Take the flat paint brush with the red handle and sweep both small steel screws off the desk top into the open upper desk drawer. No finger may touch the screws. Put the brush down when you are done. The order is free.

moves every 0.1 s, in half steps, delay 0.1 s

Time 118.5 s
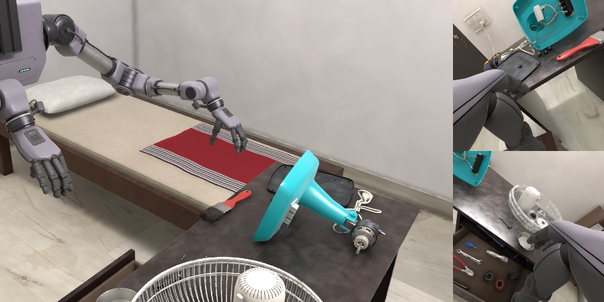C526 R397657512501600500584500446096t515488623i526605624m505606625r484606622l460602603e325671522 L506697659499600490414504551096t515512623i526395624m505394625r484394622l460398603e409657704

L502492514504498504500
L501496506
hold
hold
hold
B502498494
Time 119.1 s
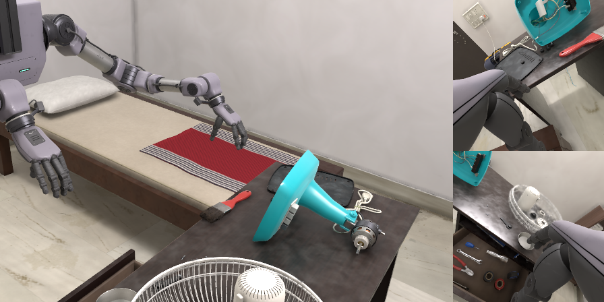C526 R397657512501600500584500446096t515488623i526605624m505606625r484606622l460602603e325671522 L506695662497600493413501550096t515512623i526395624m505394625r484394622l460398603e410654706

B507494479
B513489461
B518486447
B520483439
B520483439
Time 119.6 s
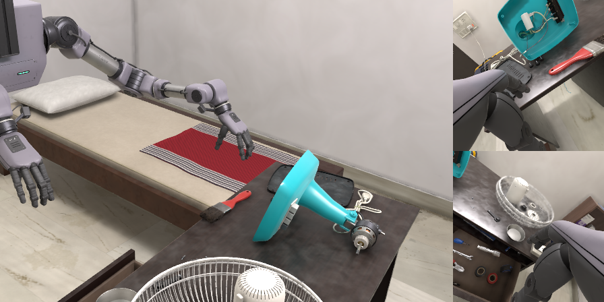C526 R387657499501600500578499438096t515488623i526605624m505606625r484606622l460602603e317671516 L511695637496600493419501559096t515512623i526395624m505394625r484394622l460398603e421654690

B518484446
B514488458
B508493475
hold
hold
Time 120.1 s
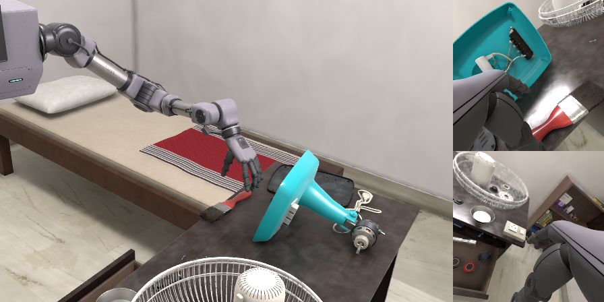C526 R368656477501600500566499425096t515488623i526605624m505606625r484606622l460602603e302671508 L514695591495600494431501572096t515512623i526395624m505394625r484394622l460398603e435654660

hold
hold
hold
hold
hold
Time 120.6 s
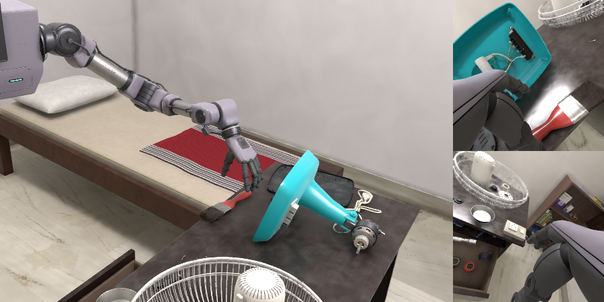C526 R368657478501600500566500425096t515488623i526605624m505606625r484606622l460602603e302671508 L514695592495600494431501572096t515512623i526395624m505394625r484394622l460398603e435654661

L500506502t500499500i500501500m500501500r500501500l500501500
L502514500t500496501i500504501m500505500r500505500l501503502
L502522502t500493501i499507501m500508500r501508500l501505503
L502526502t500491501i499509501m500510500r501510500l502507504
L500530502t500489500i499510500m500510500r501510500l502507503
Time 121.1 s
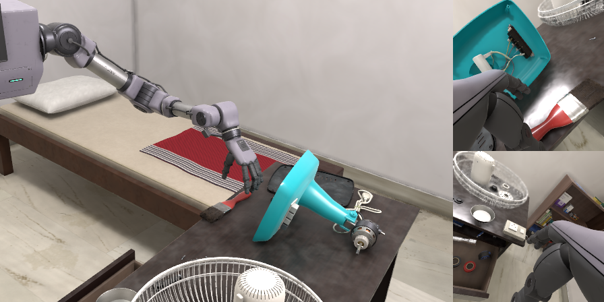C526 R368657478501600500566500425096t515488623i526605624m505606625r484606622l460602603e302671508 L515698592495600494431501572094t515508624i525399625m505398625r484399622l461401605e434655660

L502532502t500489500i499510500m500511500r501510500l502507503
L502530502t500489500i499510500m500511500r501511500l502507502
L502530502t500489500i499510500m500511500r501511500l502509502
L500530500t500489500i499511500m500511500r501511500l502510501
L500528500t500496500i500501500m500501500r500504500l501506500
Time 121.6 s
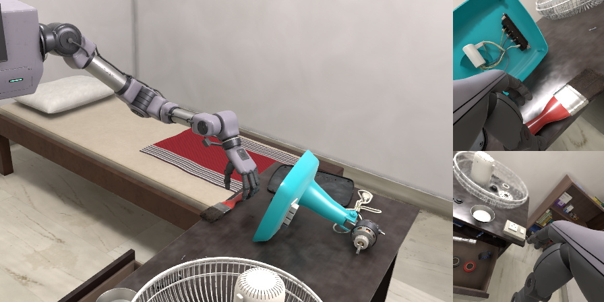C526 R368657478501600500566500425096t515488623i526605624m505606625r484606622l460602603e302671508 L515706593495600494431501572061t515491624i524415626m505415625r486415622l464414609e432659657

L500524500t500486498i500505499m500503499r500504500l501506500
L500516500t499500500i500502500m500502500l500499500
L500506500t500501500i500501500m500501500l500502500
L500502500t501492499i500506499m500504500
Lt500500501i500502500m500501500l500499500
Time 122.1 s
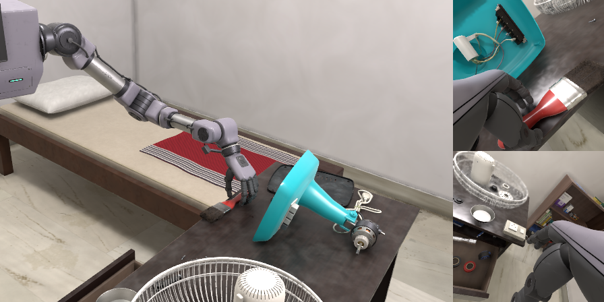C526 R368657478501600500566500425096t515488623i526605624m505606625r484606622l460602603e302671508 L515711593495600494431501572047t515483624i523422626m505421625r486422622l465420610e431661655

Lt500496500i500503500m500502500l500501500
Lt499505500i500498500
L502504498t500503500i500499500
L504508498
L504506498500502500500
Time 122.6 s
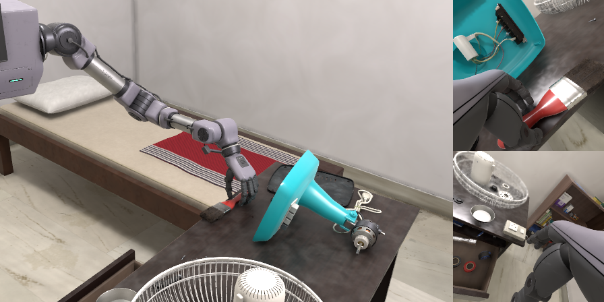C526 R368657478501600500566500425096t515488623i526605624m505606625r484606622l460602603e302671508 L515712593495600494431501572043t515482624i523424625m505423625r486422622l466422610e431661654

hold
hold
hold
Lt499496500i500503500m500502501r500504500l500502500
Lt499495500i500505500m500504501r500505500l501504500
Lr500505500
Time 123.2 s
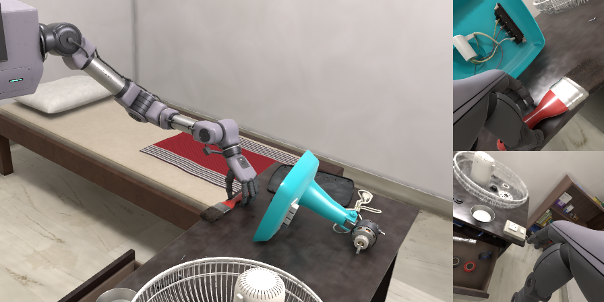C526 R368657478501600500566500425096t515488623i526605624m505606625r484606622l460602603e302671508 L516712592495600494431501573042t515482624i523425625m505425625r487424622l466423610e431661653

Lt500495500i500505500m500505500r500505500l501504500
Lt500496500i500505500m500506500r500505500l501504500
Lt500496500r500505500l501504500
Lt500496500i500505500m500505500r500505500l501504500
Lt500495500i500505500m500505500r500505500l501505500
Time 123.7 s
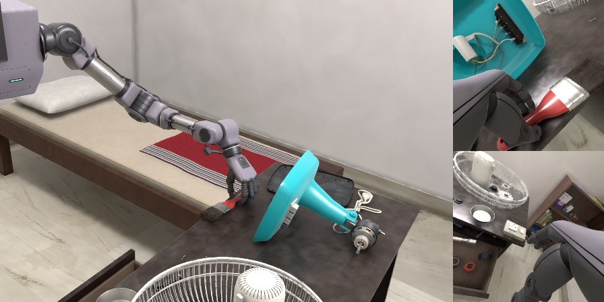C526 R368657478501600500566500425096t515488623i526605624m505606625r484606622l460602603e302671508 L516712592496600494432502573029t515476624i522432625m505431625r487432622l467430610e431661653

Lt500495500i500505500m500505500r500505500l501505500
Lt500495500i500505500m500505500r500505500l501506500
Lt500499500i500505500m500505500r500505500l501506500
Li500500499m500505500r500500499l501506500
Lt500497500i500502500m500501500r500501499l501505500
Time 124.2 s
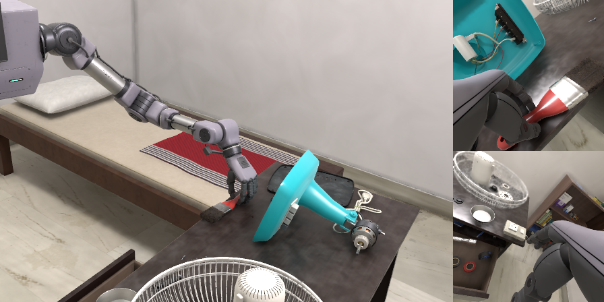C526 R368657478501600500566500425096t515488623i526605624m505606625r484606622l460602603e302671508 L516712592495600494432501573020t515473625i522438626m505438625r488438622l469438610e431661653

Lt501484496i499507498m500502499r500502499
Lt503472491i499513496m500504498
Lt504465485i499517493m500508496r500504499
L498498500i499518493
L498486502500506502500i498519493m500510496r500505498l500501500
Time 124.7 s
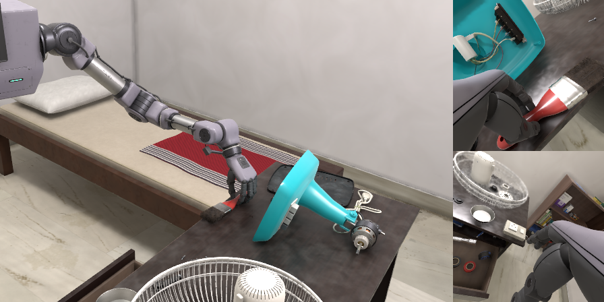C526 R368657478501600500566500425096t515488623i526605624m505606625r484606622l460602603e302671508 L516712592495600494431501573017t515470624i522438625m505438625r488438622l470442610e431661653

L496468484504514496500t503468487
L490452451513520488500
L481446422518524482500
L477444406518526480500
L483458423512522485500
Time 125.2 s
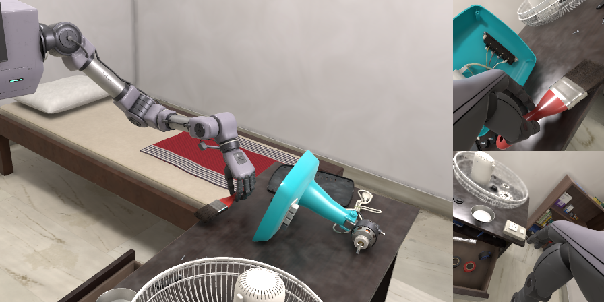C526 R368657478500600500566500425096t515488623i526605624m505606625r484606622l460602603e302671508 L513702581505600504444499583017t515470624i522438626m505438625r488438621l470443610e432663647

L494478462
L499496494
L500500504502500500500
hold
L500500498
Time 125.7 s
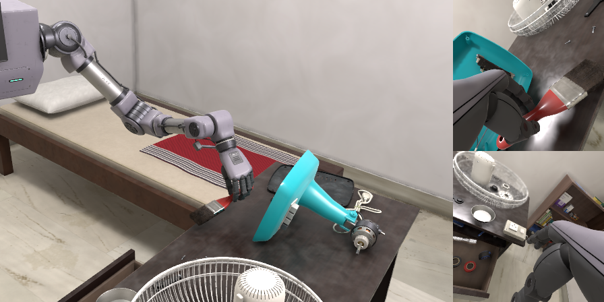C526 R368657478501600500566500425096t515488623i526605624m505606625r484606622l460602603e302671508 L512698574510599508450498587017t515470624i522438626m505438625r488438621l470443610e431665636

L496490478502506496500
L491472441509518489500
L488460409512526483500
L486458393512530479500
L486466395512530479500
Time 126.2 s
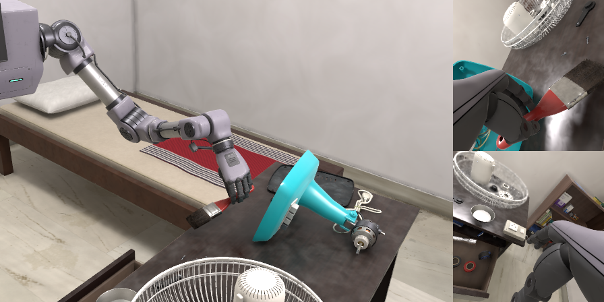C526 R368657478500600500566499425096t515488623i526605624m505606625r484606622l460602603e302671508 L510691560521597512463497593017t515470624i522438626m505438625r488438621l470443610e430666624

L488470397512528479500
L496472394509528477500
L504476393507528475500
L517480397505528475500
L535486403505528475500
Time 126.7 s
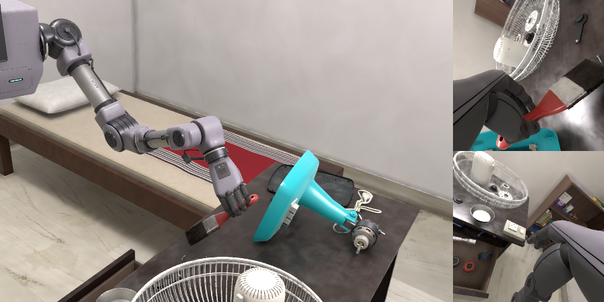C526 R368657478500600500566499425096t515488623i526605624m505606625r484606622l460602603e302671508 L510684534543590512486493599017t515470624i522438626m505438625r488438621l470443610e426661595

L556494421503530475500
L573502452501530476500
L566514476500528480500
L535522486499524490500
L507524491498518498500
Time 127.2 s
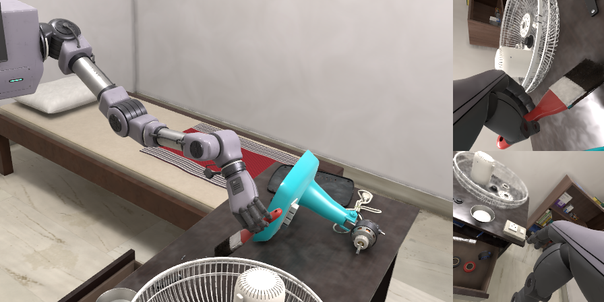C526 R368657478501600500566499425096t515488623i526605624m505606625r484606622l460602603e302671508 L526684515563577500513489599017t515470624i522438626m505438625r488438621l470443610e432642581

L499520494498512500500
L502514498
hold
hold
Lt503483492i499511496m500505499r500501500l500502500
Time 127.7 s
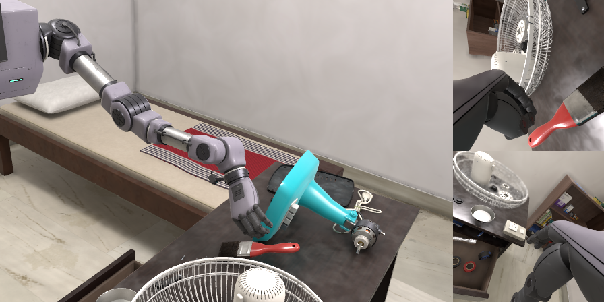C526 R368657478501600500566500425096t515488623i526605624m505606625r484606622l460602603e302671508 L526687513564577494521490597000t515453619i521446623m505445622r488442620l470443610e435638580

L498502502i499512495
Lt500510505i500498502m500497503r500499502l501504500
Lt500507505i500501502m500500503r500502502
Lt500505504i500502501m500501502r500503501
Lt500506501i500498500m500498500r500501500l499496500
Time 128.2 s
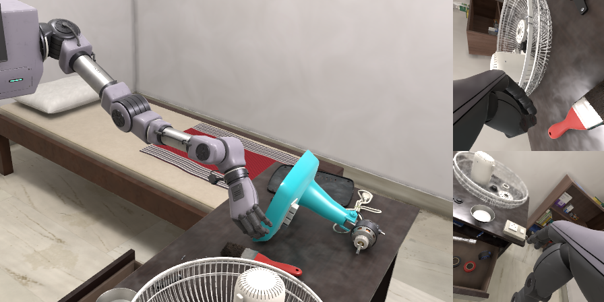C526 R368657478501600500566500425096t515488623i526605624m505606625r484606622l460602603e302671508 L526688513563577494521490597000t515459624i521445626m505445625r488443622l471447610e435638581

L498504502498502502500t500508500i501493500m500494500r500495500l498491500
L492508505494502503500t500511500i501488500m500490500r499492500
L489514509494502503500t500511500i501488500m500489500r499489500l498491500
L485520512494504505500t500511500i501489500m500489500r499489500l498488500
L485520512494504505500t500512500i501489500m500489500r499490500
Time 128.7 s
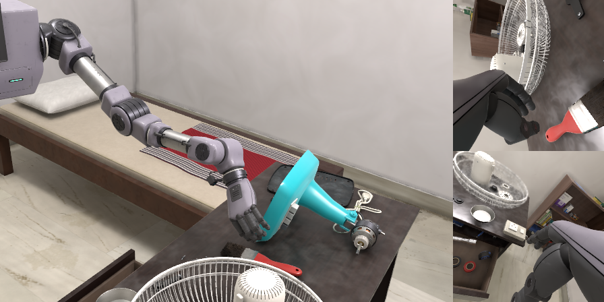C526 R368657478501600500566500425096t515488623i526605624m505606625r484606622l460602603e302671508 L524690515562578491522494597022t515471624i522434625m505435625r488434622l468436610e434642583

L483522512494502503500t500512500i501489500m500489500r499489500l498490500
L481526514492502503500t500512500i501489500m500489500r499489500l498489500
L482528516492504505500t500512500i501489500m500489500r499488500l498489500
L484526516494504505500m500492500l498490499
L488528515494502503500
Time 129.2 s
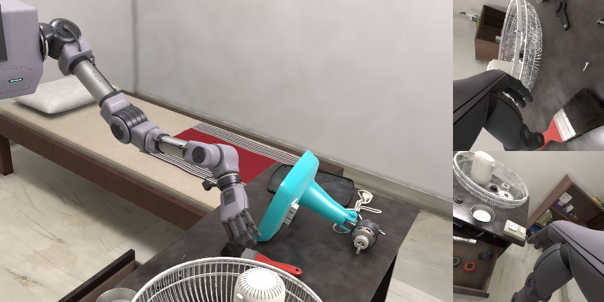C526 R368657478500600500566500425096t515488623i526605624m505606625r484606622l460602603e302671508 L519696518558580484525501597057t515489624i524417626m505417625r486417622l465418610e432652590

L488530517492502505500l499497500
L490530517492502505500
L496528517494504503500
L502528516494504503500
L507526511
